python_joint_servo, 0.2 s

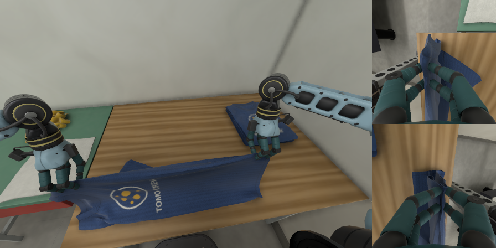R joints 109 71 -106 116 -71 103 44, 350 -297 182, -32 0 -95, -95 -3 32, 1, tips 18 6 127, 19 24 130, -19 23 129, -19 6 126. L joints 112 74 -109 121 -70 102 48, 332 296 182, -32 0 -95, 95 2 -32, 0, tips 19 -5 128, 19 -21 130, -19 -19 129, -19 -2 127. Torso joints 674. Base. Camera 133 -12 576, 69 -10 -71, -14 -99 0
right.servo_j([1.896, 1.244, -1.842, 2.028, -1.235, 1.795, 0.765])
right.gripper.move(0.001)
right.move_thumb(0.018, 0.006, 0.127)
right.move_index(0.019, 0.024, 0.130)
right.move_middle(-0.019, 0.023, 0.129)
right.move_ring(-0.019, 0.006, 0.126)
left.servo_j([1.957, 1.294, -1.896, 2.107, -1.228, 1.785, 0.843])
left.gripper.move(0.000)
left.move_thumb(0.019, -0.005, 0.128)
left.move_index(0.019, -0.021, 0.130)
left.move_middle(-0.019, -0.019, 0.129)
left.move_ring(-0.019, -0.002, 0.127)
torso.move(0.674)
base.move(0.000, 0.000, 0.000)

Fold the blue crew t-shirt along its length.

right.servo_j([1.857, 1.197, -1.856, 1.960, -1.262, 1.758, 0.732])
right.gripper.move(0.000)
right.move_thumb(0.019, 0.021, 0.117)
right.move_index(0.019, -0.006, 0.116)
right.move_middle(-0.019, -0.006, 0.117)
right.move_ring(-0.019, 0.028, 0.109)
left.servo_j([1.916, 1.243, -1.912, 2.040, -1.255, 1.745, 0.812])
left.move_thumb(0.018, -0.020, 0.118)
left.move_index(0.019, 0.009, 0.115)
left.move_middle(-0.019, 0.009, 0.115)
left.move_ring(-0.019, -0.024, 0.110)
